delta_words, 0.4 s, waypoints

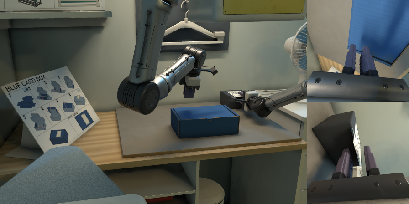R 440 390 1381, -18 0 98, 0 -100 0, 27. L 140 306 1145, -5 93 37, 14 38 -92, 13. Base. Camera 479, 0 28 96, 100 2 0

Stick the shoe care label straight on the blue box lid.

R left 1 away 4 tipaway 0 close 27 L right 0 tipaway 0 B500500500
